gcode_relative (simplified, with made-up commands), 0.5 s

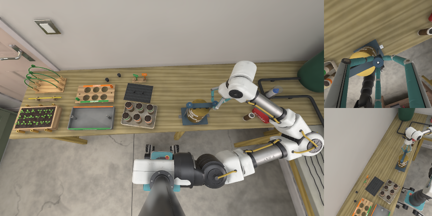R 388 -312 235, 0 0 -100, -81 -59 0, 31, tips 0 -21 200, 20 11 200, -19 11 200. Base. Camera 72 -8 963, 36 1 -93, 2 -100 -1

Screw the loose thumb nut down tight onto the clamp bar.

G91 G1 X0.3 Y0.2 Z-0.2 A0.0 B-0.2 C-59.5 S12.8
M100 (thumb) 0.0 12.4 -4.2
M100 (index) -15.4 -8.0 -5.6
M100 (middle) 15.4 -9.0 -4.9
